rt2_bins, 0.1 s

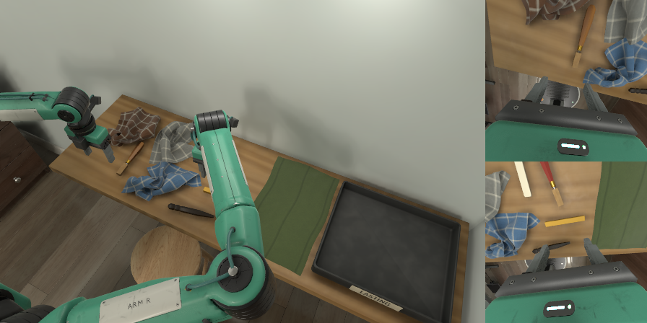R 583 -425 143, -1 -1 -100, -6 -100 1, 71. L 573 -44 119, 0 0 -100, -6 -100 0, 73. Base. Camera 97 -640 927, 57 17 -80, 28 -96 0

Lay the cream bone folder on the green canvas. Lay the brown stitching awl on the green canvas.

0 141 133 122 128 128 127 107 135 126 125 126 127 126 100 128 128 128
